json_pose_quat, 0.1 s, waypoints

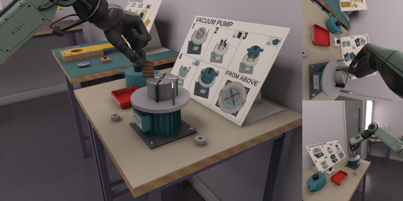R 639 -110 212, 38 -36 -86, 78 62 8, 0, tips 20 47 149, 22 66 150, 8 53 78, -13 50 69. Base. Camera 344 -696 405, 43 79 -44, 86 -50 -6
{"arm": {"position": [0.639, -0.110, 0.212], "rotation": [0.257, 0.427, 0.863, -0.079], "gripper": 0.000, "thumb": [0.020, 0.047, 0.149], "index": [0.022, 0.066, 0.150], "middle": [0.008, 0.053, 0.078], "ring": [-0.013, 0.050, 0.069]}, "base": [0.000, 0.000, 0.000]}

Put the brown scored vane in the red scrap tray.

{"arm": {"position": [0.640, -0.095, 0.240], "rotation": [0.255, 0.435, 0.860, -0.082], "thumb": [0.021, 0.053, 0.147], "index": [0.023, 0.060, 0.148], "ring": [-0.013, 0.050, 0.070]}}
